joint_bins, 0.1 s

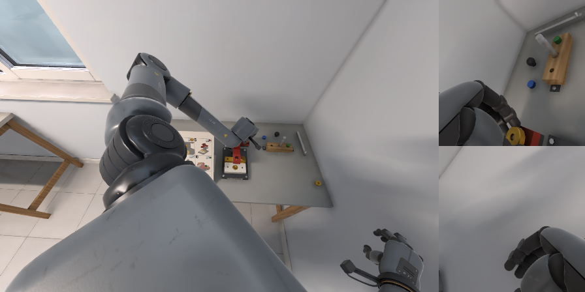R joints -23 48 -26 128 -33 -39 72, 468 -236 1005, 48 0 -88, 88 0 48, 36, tips 17 20 123, 26 73 125, 6 73 124, -13 40 66. L joints 47 81 -92 117 14 -55 94, 508 325 926, -3 20 -98, -99 -17 0, 20, tips 19 -28 124, 25 -66 125, 6 -64 124, -14 -43 56. Torso joints 793. Base. Head 50 55. Camera 96 55 1537, 37 44 -82, 77 -64 0

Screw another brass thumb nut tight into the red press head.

128 128 128 128 128 128 128 96 128 128 128 128 128 128 128 128 128 128 128 128 128 130 127 127 126 137 121 13 128 135 130 128 124 129 128 125 128 128 128 128 128 128 128 128 128 128
